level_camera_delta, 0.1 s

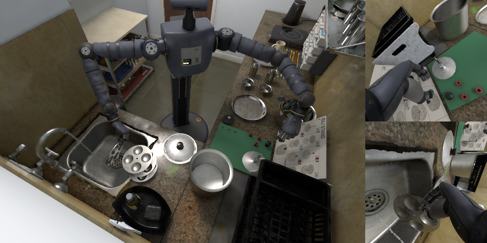R -368 980 546, -24 71 -66, 97 23 -11, 0, tips 16 42 123, 21 54 125, 4 51 125, -12 50 121, -27 57 108. L 536 834 517, 0 100 6, 44 -6 90, 31, tips 15 -24 124, 24 -70 125, 6 -71 125, -10 -40 66, -21 -39 60. Base. Camera 1028, 1 81 59, 100 -1 0

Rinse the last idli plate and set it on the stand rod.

R512485507498494518500t505539475i498476486m502488493r500497498l500501500 L510500501493508501502t500501500i500499500m500499500r500500500l501500499 B500500500
